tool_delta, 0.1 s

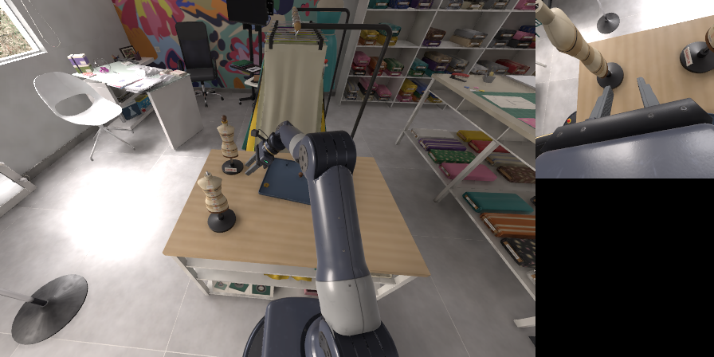R -82 544 596, -68 73 -7, -8 1 100, 46. Base. Head 6 45. Camera 1534, 0 71 70, 100 0 0

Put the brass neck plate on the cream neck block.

R456528512492499508500 B500500500
